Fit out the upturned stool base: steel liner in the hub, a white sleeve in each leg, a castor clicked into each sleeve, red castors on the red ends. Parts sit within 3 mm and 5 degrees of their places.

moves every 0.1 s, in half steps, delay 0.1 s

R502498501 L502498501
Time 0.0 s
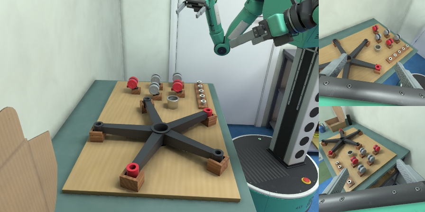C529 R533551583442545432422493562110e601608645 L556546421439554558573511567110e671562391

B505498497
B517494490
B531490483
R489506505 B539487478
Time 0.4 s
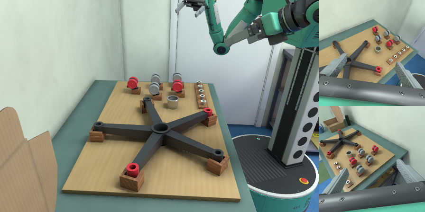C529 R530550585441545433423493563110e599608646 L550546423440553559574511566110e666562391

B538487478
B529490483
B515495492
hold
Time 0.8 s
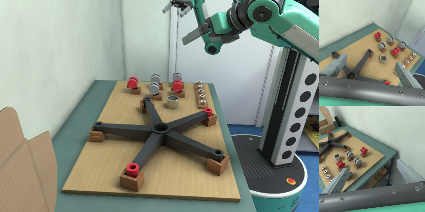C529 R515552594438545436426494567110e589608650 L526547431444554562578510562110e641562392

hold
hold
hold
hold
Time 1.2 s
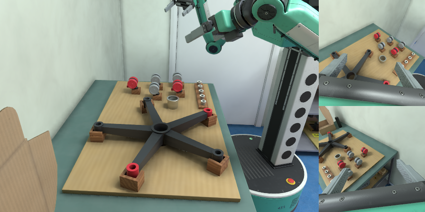C529 R517551594437545436427493567110e589608651 L528546431443554562578511562110e640561392

hold
hold
hold
hold
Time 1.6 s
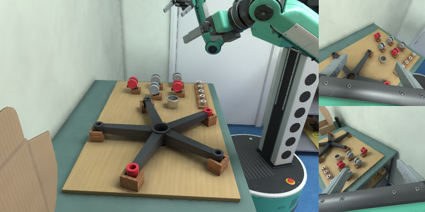C529 R516551594437545436427493567110e588608651 L527546431443554562578510562110e639562392

hold
L501498504
L500494508500502502500
L497490519504504507500e496502501
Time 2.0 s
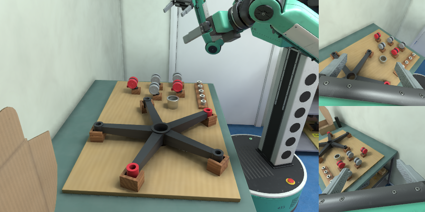C529 R516551594437545436427493567110e588608651 L527546431443554562578510562110e639562392

L494486532507506513500e496500501
L491480546510508516500e494502501
L487472557515510521500e490504502
L486466567518510524500e490504502
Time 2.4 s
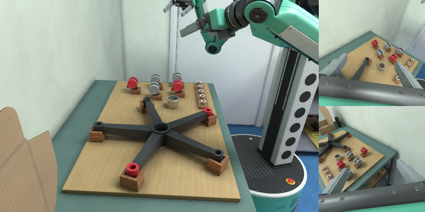C529 R516551594437545436427493568110e588608651 L525543439442544568580514558110e639562392

L485460574523510527500e488504503
L486454578526510531500e488504503
L486450578531506532500e488502503
L488448575534502529500e485506506
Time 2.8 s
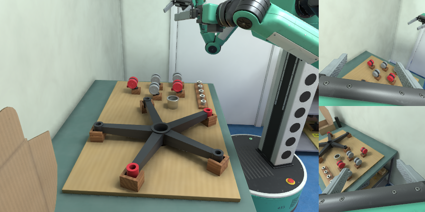C529 R516551594437545436427493568110e588608651 L521534454441520578580521556110e637562393

L486450567535496526500e485506506
L483454558537490524500e483508506
L483462548537484518500e485508506
L479476538535478510500e484506504
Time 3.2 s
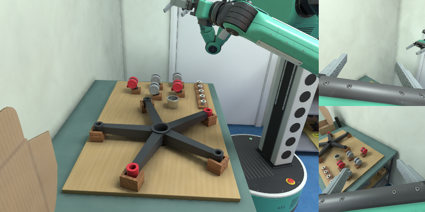C529 R516551594437545436427493568110e589608651 L518525468437488576574520564110e634563393

L476492529532474502500e484504504
L474514519530470495500e485504506
L472534513523466486500e485504506
L474558511517464475500e484504504
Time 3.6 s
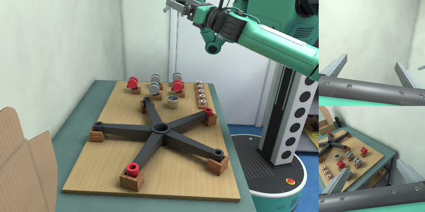C529 R516551594437545436427493567110e588608651 L512525473423473558560503580110e632563394

L482574509509466471500e484504504
L490594509501468463500e486502503
L502606510496472458500e486500503
L515612511489476455500e486498503
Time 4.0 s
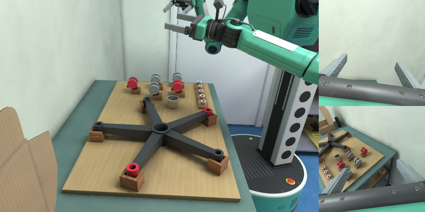C529 R516551594437545436427493568110e588608651 L508543475407491536537487592110e629564395

L525614510485480454500e486498503
L536610512483484455500e486498503
L544604512481488457500e486498503
L548594509480492460500e488498503
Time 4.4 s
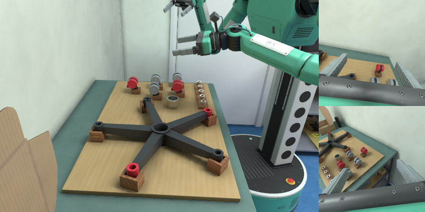C529 R516551594437545436427493568110e588608651 L514567478406525522520488597110e627564396

L549582506481496464500e490498502
L545566505484498469500e492500502
L538550505487500474500
L530536503489500482500
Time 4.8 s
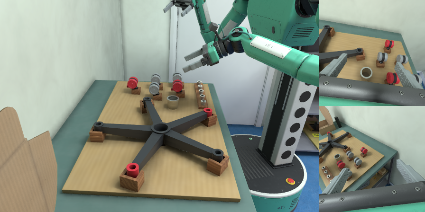C529 R516551594437545436427493568110e589608651 L522582479413547515515496599110e625564396

L521522503493500489500
hold
L504498501500500498500
hold
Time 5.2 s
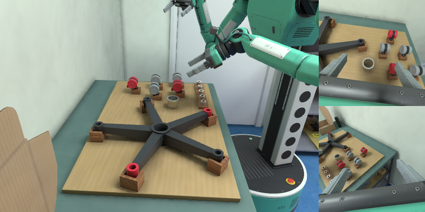C529 R516551594437545436427493568110e589608651 L527588479418556512515500599110e624564396

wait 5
L502498501
hold
hold
L494514501500500500460
L486534501500500500460
L474558504500500500460
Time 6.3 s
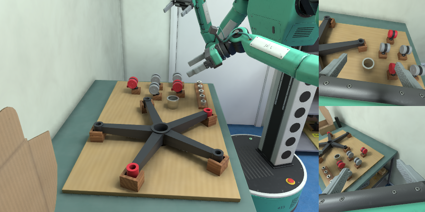C529 R516551594437545436427493567110e589608651 L526588479418556512515500599107e624565397

L466574504
L464582505
L466576504
L472562505
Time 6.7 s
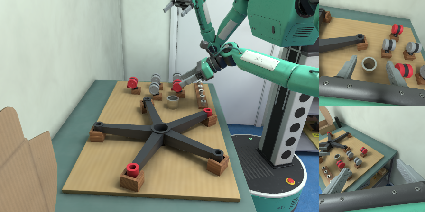C529 R516551594437545436427493568110e589608651 L519603480418556512515500599067e622572401

L482542502
L492520502
hold
L502498500
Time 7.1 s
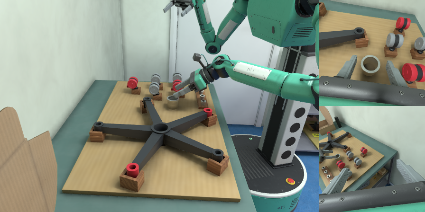C529 R516551594437545436427493568110e589608651 L514613481418556512515500599067e620576404

hold
hold
hold
L494510501
L488524503
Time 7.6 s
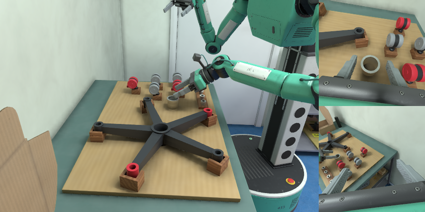C529 R516551594437545436427493567110e589608651 L514613481418556512515500599067e620576404

L484530504500500502500
L486526501
L494516501
hold
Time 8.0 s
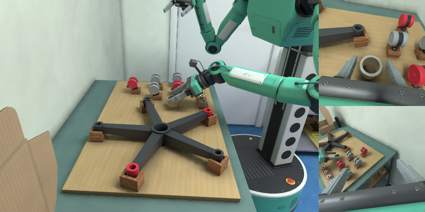C529 R516551594437545436427493568110e589608651 L511619481418556512515500599067e619579407

L502498501
L502496500500500500474
hold
hold
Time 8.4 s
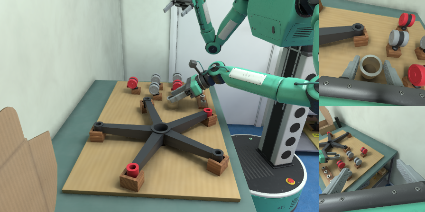C529 R516551594437545436427493568110e589608651 L511620481418556512514500599052e619580407

L500498502
hold
hold
hold
L502478500
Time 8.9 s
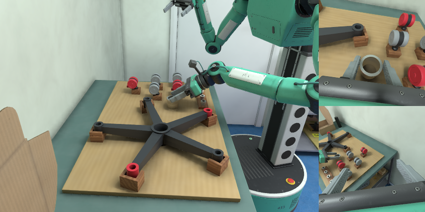C529 R516551594437545436427493568110e589608651 L511620481418556512514500599052e619580407

L502458491500498500500
L503450462500488500500
L502452432500476500500
L502458409500468502500
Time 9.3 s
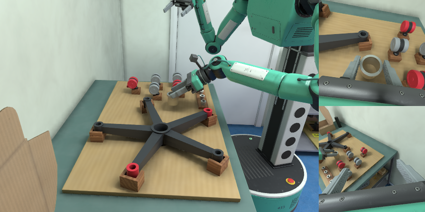C529 R516551594437545436427493567110e589608651 L511612476417556507509500600052e619576405

L503468403500466502500
L504474398498466500500
L502474399498466500500
L503474403500466500500
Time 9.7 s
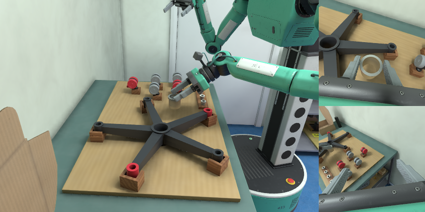C529 R516551594437545436427493567110e589608651 L511606455418556487484500599052e624572400

L504474406500466502500
L504478427500474502500
L504484450500482500500
L502490475500490500500
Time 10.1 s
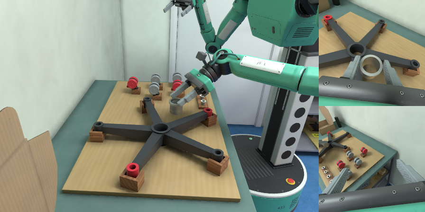C529 R516551594437545436427493567110e589608651 L511601438422555470464499593052e628568397

hold
L502498500
L502498501498500500500
hold
hold
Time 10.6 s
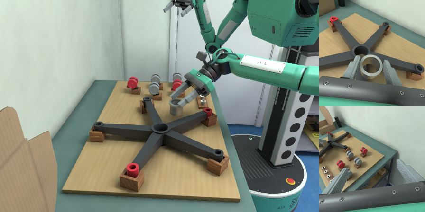C529 R516551594437545436427493567110e589608651 L511601435423555468461499592052e628567397

L488498486
L474498469
L457498451
L449498443
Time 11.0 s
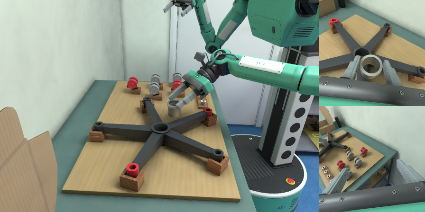C529 R516551594437545436427493568110e589608651 L508601432423555468461500592052e627567397

L454500448500500500500
L468506463
L483512480500500500500
L494518491
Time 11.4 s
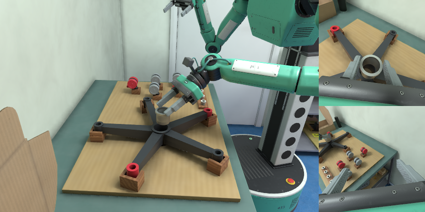C529 R516551594437545436427493568110e589608651 L499602422423556468461500592052e624566397

L500520498
L502522500
L502522501
L502520501
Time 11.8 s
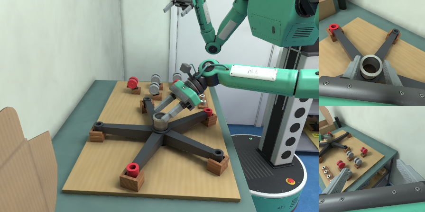C529 R516551594437545436427493567110e589608651 L497607420423556468461500592052e624567398

L503518503
L502518501
hold
hold
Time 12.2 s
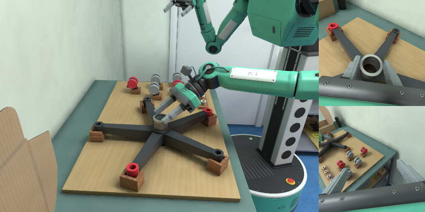C529 R516551594437545436427493567110e589608651 L497608420422554468461500592052e624568398

L502506501
L502502501501498498510
L502500501
hold
hold
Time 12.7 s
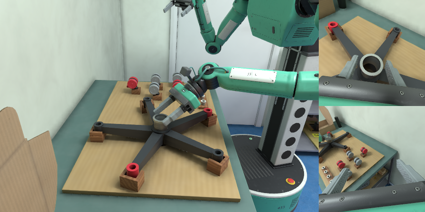C529 R516551594437545436427493567110e589608651 L497608420423555468461500592062e624568398

L504494501
L502484501
L502476501
L502480501
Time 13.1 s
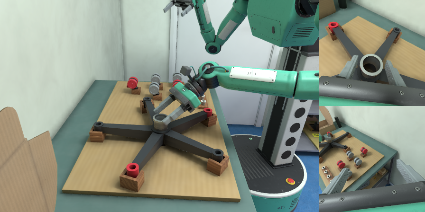C529 R516551594437545436427493568110e589608651 L498607420423555468461500592062e624568398

L502490500
hold
L502498500500500500475
hold
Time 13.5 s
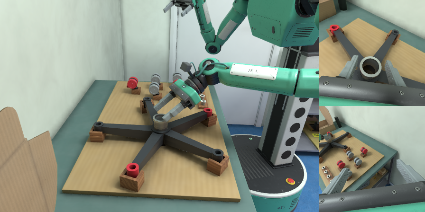C529 R516551594437545436427493567110e589608651 L498605420423555468461500592062e624567398

hold
hold
L502500501
L502510501
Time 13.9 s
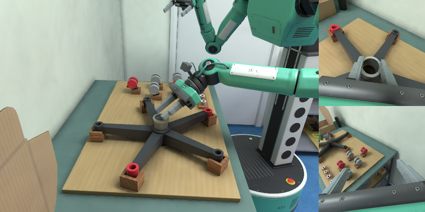C529 R516551594437545436427493567110e589608651 L498605420423556468461500592037e624567398

L500520502
L500528502
L502540501501500498500
L504550499
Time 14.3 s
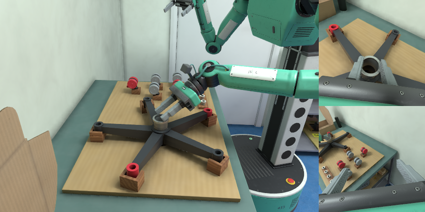C529 R516551595437545436427493568110e589608651 L497606421422554467461500592037e624568398

L503562497
L506568499
L508576498
L508582498
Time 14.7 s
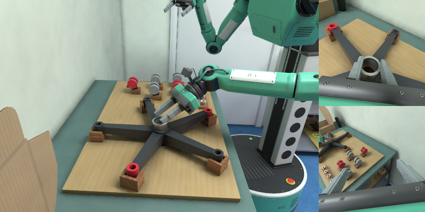C529 R517551595437545436427493567110e589608651 L497608421421551467461499592037e624570399

L508590498
L503568497
L503554497
hold
hold
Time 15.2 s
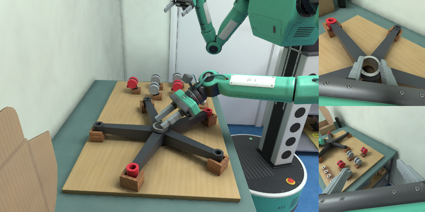C529 R517551595437545436427493568110e589608651 L497614421421551467461499592037e624572400

L503532497
L506510499
L516478513504504491500
L529450532502508493500
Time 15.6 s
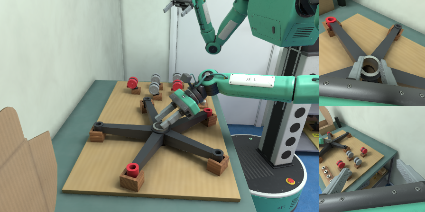C529 R516551594437545436427494568110e589608651 L498614421422554468461499592037e624571400

L549452556500514498500
L565484579500520498500
L569510586500522500500
L567516586500522500500
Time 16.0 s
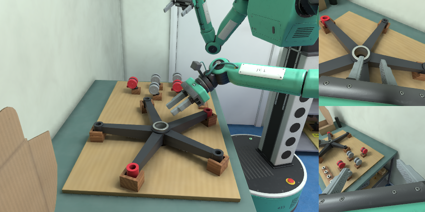C529 R516551594437545436427493568110e588608651 L508607434420556477472500596037e629567396

L569518586500522500500
L569514586500522500500
L569516586502522500500
L569516586502522500500
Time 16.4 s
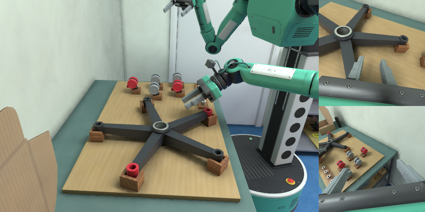C529 R516551594437545436427493567110e589608651 L523611452417555490488500599037e636568395

L569514586500522500500
L569514586500522500500
L568514584500522500500
L565514581500522500500
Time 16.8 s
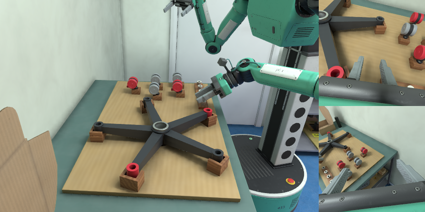C529 R516551594437545436427493567110e589608651 L537614470417556503503500600037e640571396

L553510565500518500500
L536506545500512500500
L520504524
hold
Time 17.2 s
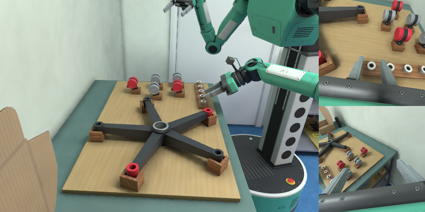C529 R516551594437545436427493567110e589608651 L547616482418556512514500599037e642574398

hold
hold
hold
L494512500
L488526501
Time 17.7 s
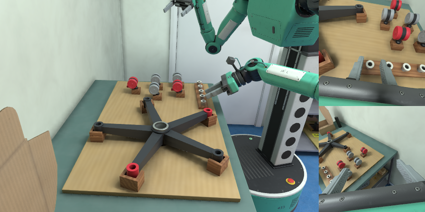C529 R516551594437545436427493567110e589608651 L547617482418556512515500599037e642575398

L486532501
L488528501500500502500
L494518501
hold
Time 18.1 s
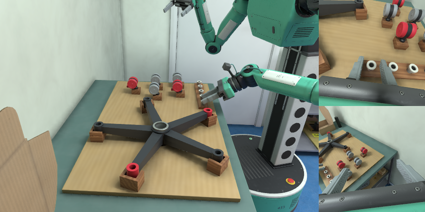C529 R516551594437545436427493567110e589608651 L544623482418555512514500599037e641578400

hold
L502498500500500500463
hold
hold
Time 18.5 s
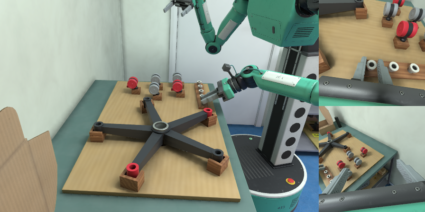C529 R516551594437545436427493567110e589608651 L544624482417555512515500599021e641578400

hold
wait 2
L500478502
L499454496
L488436476500496500500
